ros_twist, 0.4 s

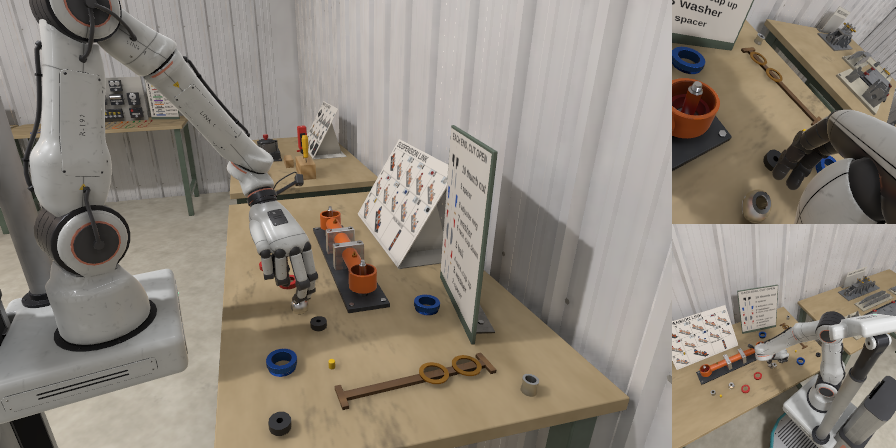R 426 19 67, -1 0 -100, 16 -99 0, 55, tips 22 28 177, 34 104 178, 9 105 178, -14 57 93, -30 55 84. Base. Camera 201 -772 549, 36 85 -38, 92 -40 -3

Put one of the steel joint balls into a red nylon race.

twist: {linear: {x: 0.025, y: -0.004, z: -0.078}, angular: {x: 0.00, y: 0.00, z: 0.00}}
gripper: {position: 0.042}
thumb: {thumb_x: 0.000, thumb_y: 0.010, thumb_z: -0.001}
index: {index_x: 0.000, index_y: -0.006, index_z: 0.000}
middle: {middle_x: 0.000, middle_y: -0.008, middle_z: -0.001}
ring: {ring_x: 0.000, ring_y: 0.000, ring_z: -0.003}
little: {little_x: 0.000, little_y: 0.000, little_z: 0.000}
cmd_vel: {linear: {x: 0.000, y: 0.000}, angular: {z: 0.000}}
